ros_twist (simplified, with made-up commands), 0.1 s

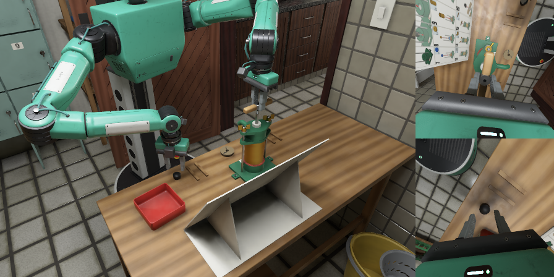R 492 -236 57, 0 1 -100, 84 54 0, 44. L 674 0 284, 0 0 -100, -98 21 0, 25. Base. Camera 1154 -720 768, -57 57 -59, 72 69 -3

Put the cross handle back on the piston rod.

right_twist: {linear: {x: 0.000, y: 0.000, z: 0.000}, angular: {x: 0.00, y: 0.00, z: 0.00}}
right_gripper: {position: 0.044}
left_twist: {linear: {x: 0.002, y: -0.002, z: -0.023}, angular: {x: 0.00, y: 0.00, z: 0.00}}
left_gripper: {position: 0.015}
cmd_vel: {linear: {x: 0.000, y: 0.000}, angular: {z: 0.00}}
